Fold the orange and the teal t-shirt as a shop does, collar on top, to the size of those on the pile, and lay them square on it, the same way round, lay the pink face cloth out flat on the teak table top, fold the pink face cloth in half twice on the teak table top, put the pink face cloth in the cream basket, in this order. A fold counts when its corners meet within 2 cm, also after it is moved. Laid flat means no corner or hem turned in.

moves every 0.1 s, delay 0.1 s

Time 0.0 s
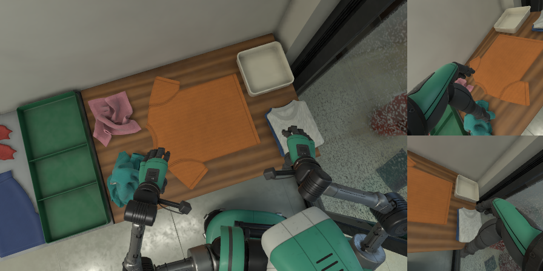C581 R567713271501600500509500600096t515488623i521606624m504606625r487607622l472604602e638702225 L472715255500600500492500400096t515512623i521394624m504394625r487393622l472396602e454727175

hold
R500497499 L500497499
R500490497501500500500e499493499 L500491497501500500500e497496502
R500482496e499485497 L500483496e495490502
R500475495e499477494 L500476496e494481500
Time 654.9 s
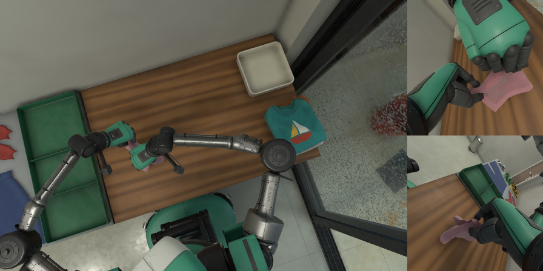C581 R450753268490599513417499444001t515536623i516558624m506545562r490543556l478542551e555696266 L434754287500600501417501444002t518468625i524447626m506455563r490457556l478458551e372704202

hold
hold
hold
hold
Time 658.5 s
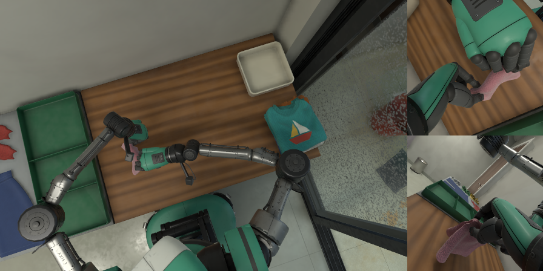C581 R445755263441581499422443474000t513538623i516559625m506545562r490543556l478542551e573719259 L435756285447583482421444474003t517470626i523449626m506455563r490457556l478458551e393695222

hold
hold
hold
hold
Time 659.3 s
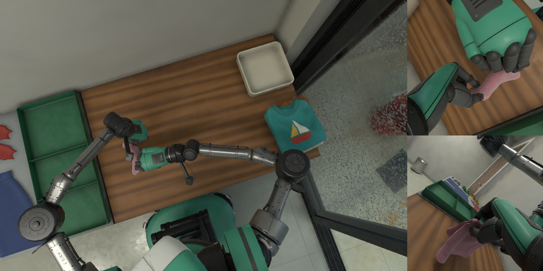C581 R445755263442581499422443474000t513538623i516559625m506545562r490543556l478542551e573719259 L435756285447583482421444474002t517469626i522448626m506455563r490457556l478458551e393695222

hold
hold
hold
hold
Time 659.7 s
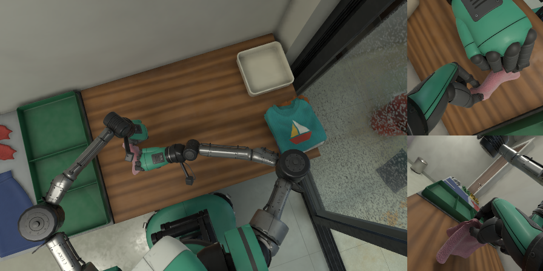C581 R445755263442581499422443474000t513538623i516559625m506545562r490543556l478542551e573719259 L435756285447583482421444474002t517469626i522448626m506455563r490457556l478458551e393695222

hold
hold
R500502500499500501500 L500501500
R500504500499500503500 L501504500
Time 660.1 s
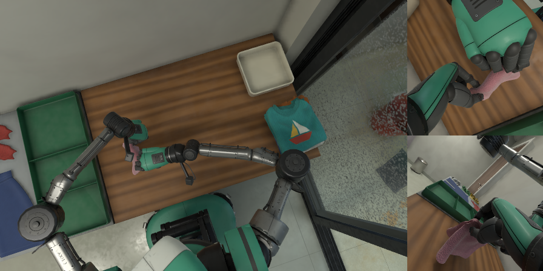C581 R445755263441581499422443474000t513538623i516559625m506545562r490543556l478542551e573719259 L435756285447583482421445474002t517469626i522448626m506455563r490457556l478458551e393695222

R501506500498500505500 L501506500
R502507500498500506500 L501507500
R502507500498500506500 L501507500
R502507500498500507500 L502507500
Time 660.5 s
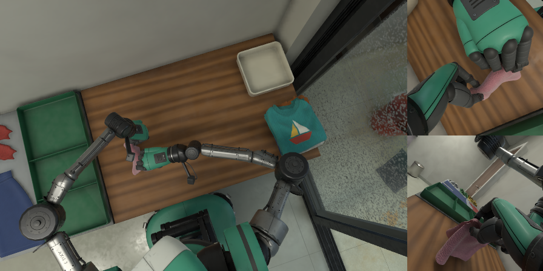C581 R445757263436577496426438475000t513538623i516559625m506545562r490543556l478542551e574725257 L435758286447583482421445474002t517469626i522448626m506455563r490457556l478458551e393696222

R504507501498500506500 L503506501
R507507502499500504500 L506505502
R511505503499500503500 L510504503
R513504503499500503500 L513504504
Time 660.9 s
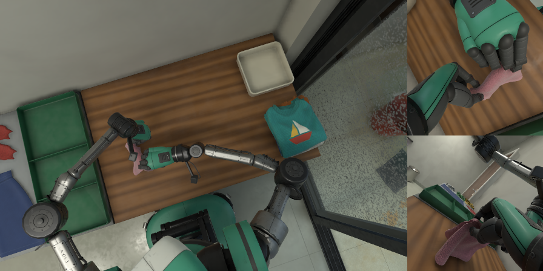C581 R447760264431572495430432476000t513538623i516559625m506545562r490543556l478542551e576733253 L437761286447583482421444474002t517469626i522448626m506455563r490457556l478458551e395697223

R514504504 L514504504
R514504505 L514504504
R514504505 L514504504
R513504504 L514504504e512500506
